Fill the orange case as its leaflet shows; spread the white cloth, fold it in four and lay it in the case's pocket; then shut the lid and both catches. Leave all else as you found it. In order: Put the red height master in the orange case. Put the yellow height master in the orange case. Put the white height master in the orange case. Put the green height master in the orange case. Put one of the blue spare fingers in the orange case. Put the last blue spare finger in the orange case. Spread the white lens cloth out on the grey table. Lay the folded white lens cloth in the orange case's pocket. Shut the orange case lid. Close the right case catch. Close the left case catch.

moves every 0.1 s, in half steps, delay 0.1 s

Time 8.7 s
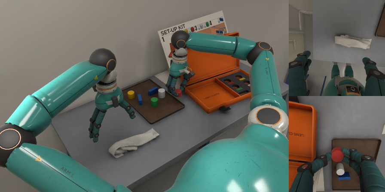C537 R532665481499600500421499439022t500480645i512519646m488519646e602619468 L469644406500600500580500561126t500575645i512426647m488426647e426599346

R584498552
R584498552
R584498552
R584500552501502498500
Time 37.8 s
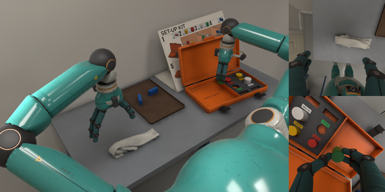C537 R584664501500600500459500409022t500481644i512520646m488520646e637616449 L469644406500600500579500561126t500575645i512426647m488426647e426599346

R572528518e522494474
R546542512e514502485
R521530506
R507510500
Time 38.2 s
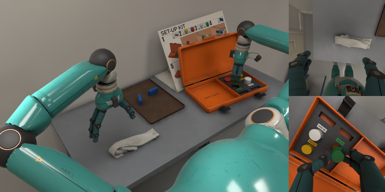C537 R601670505500600500459500409022t500481644i512520646m488520646e642614443 L469644405500600500579500561126t500575645i512426647m488426647e426599346

hold
hold
R499504502499500502500
R500510503498500503500
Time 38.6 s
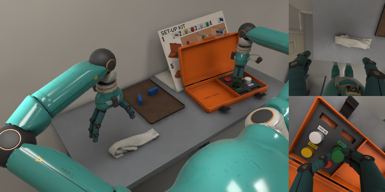C537 R601671505500600500459500409022t500481644i512520646m488520646e642614443 L469644406500600500579500561126t500575645i512426647m488426647e426599346

R500516503
R499518502
R500520500
R500518500
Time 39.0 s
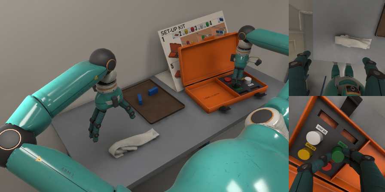C537 R601675506499600499459498409022t500481644i512520646m488520646e642614443 L469644406500600500579500561126t500575645i512426647m488426647e426599346

R500510500
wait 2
R500500500t500518493i500483494m500486495
Rt500506498i500494498m500495499
Rt500499500i500501500m500501500
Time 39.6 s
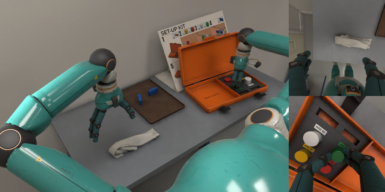C537 R601677506499600499459499409022t500480644i512520646m488520646e642614443 L469644406500600500579500561126t500575645i512426647m488426647e426599346

Rt500498500i500502500m500502500
Rt500498500i500503500m500503500
hold
R500494500i500501500
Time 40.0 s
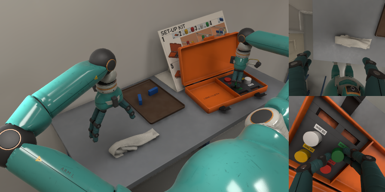C537 R601677506499600499459499409027t500477645i512522647m488522646e642614443 L469644406500600500579500561126t500575645i512426647m488426647e426599346

R500472500m500499500
R494448498500502500500t500501501i500498500m500498501
R459448491501512498500t500505499i500495499m500497500
R420462486502522497500t500501500i500498500m500499500
